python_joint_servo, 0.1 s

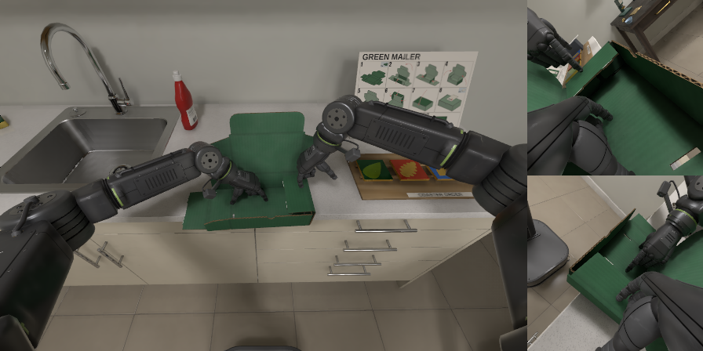R joints 83 38 -87 90 95 -77 -41, 515 -141 1001, 2 -37 -93, -3 93 -37, 56, tips 13 -10 103, 11 80 105, 6 37 62, -9 34 55, -18 33 50. L joints 63 33 -77 88 90 -55 -39, 511 41 920, 1 -1 -100, -10 99 -1, 61, tips 13 11 103, 13 -89 104, 5 -37 62, -9 -33 55, -18 -32 51. Torso joints 781. Base. Head 0 48. Camera 128 0 1450, 67 0 -74, 0 -100 0
right.servo_j([1.452, 0.666, -1.525, 1.577, 1.651, -1.340, -0.722])
right.gripper.move(0.056)
right.move_thumb(0.013, -0.010, 0.103)
right.move_index(0.011, 0.080, 0.105)
right.move_middle(0.006, 0.037, 0.062)
right.move_ring(-0.009, 0.034, 0.055)
right.move_little(-0.018, 0.033, 0.050)
left.servo_j([1.101, 0.584, -1.349, 1.539, 1.571, -0.961, -0.682])
left.gripper.move(0.061)
left.move_thumb(0.013, 0.011, 0.103)
left.move_index(0.013, -0.089, 0.104)
left.move_middle(0.005, -0.037, 0.062)
left.move_ring(-0.009, -0.033, 0.055)
left.move_little(-0.018, -0.032, 0.051)
torso.move(0.781)
base.move(0.000, 0.000, 0.000)
head.move(0.000, 0.832)

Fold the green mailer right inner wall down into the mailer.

right.servo_j([1.461, 0.661, -1.541, 1.581, 1.656, -1.340, -0.714])
right.move_thumb(0.013, -0.009, 0.103)
right.move_index(0.013, 0.081, 0.105)
right.move_ring(-0.008, 0.034, 0.055)
right.move_little(-0.018, 0.033, 0.051)
left.servo_j([1.077, 0.579, -1.352, 1.512, 1.579, -0.947, -0.712])
left.gripper.move(0.047)
left.move_thumb(0.015, -0.006, 0.107)
left.move_index(0.015, -0.076, 0.107)
left.move_ring(-0.009, -0.034, 0.055)
left.move_little(-0.017, -0.032, 0.051)
torso.move(0.780)
